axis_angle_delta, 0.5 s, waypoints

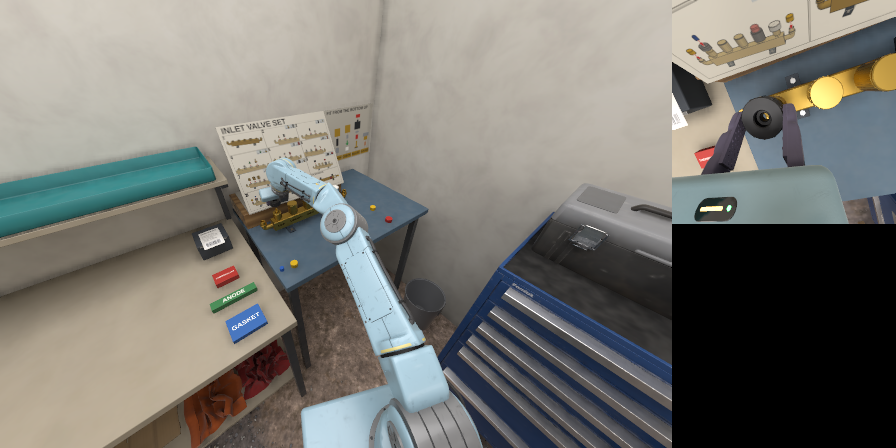R 836 212 974, 51 14 -85, 28 -96 0, 43. Head -13 38. Camera 24 166 1464, 76 -18 -62, -23 -97 0

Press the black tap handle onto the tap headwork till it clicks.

position: 0.0 0.0 -1.2; rotation: 0.23 -0.97 0.10 0.2; gripper: 3.3
head: 0.0 -0.2
